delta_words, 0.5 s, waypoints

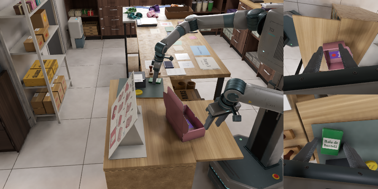R 85 910 1448, -14 99 4, -23 0 -97, 82. L 312 736 777, -10 95 29, -95 0 -32, 50. Base. Camera 938, -1 58 81, 100 1 0

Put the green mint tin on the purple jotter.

R right 0 tipaway 0 close 13 L right 0 tipaway 0 B500500500
